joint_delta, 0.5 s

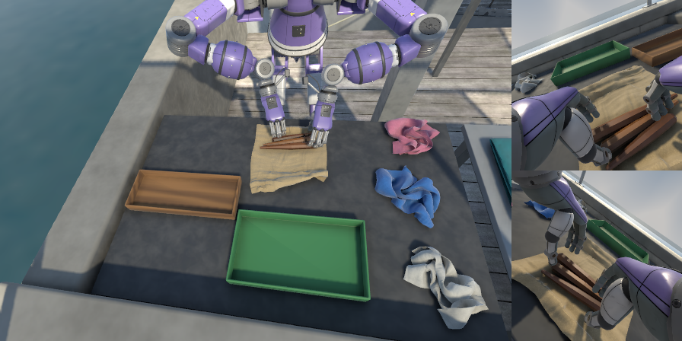R joints 120 44 -119 130 26 -62 97, 453 -73 850, 5 8 -100, 97 23 7, 36, tips 15 21 124, 21 72 125, 4 72 125, -13 73 121. L joints 109 41 -103 120 34 -64 102, 493 42 852, 0 -24 -97, -100 -2 1, 57, tips 15 -11 124, 21 -83 125, 4 -83 125, -13 -84 122. Torso joints 400. Base. Camera 1129 -38 1647, -52 -12 -85, -7 99 -11

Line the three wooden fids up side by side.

R504482502478532515481499t500501500i500500500m500500500r500500500 L471509502489467535512501t500501500i500501500m500499500r500500500
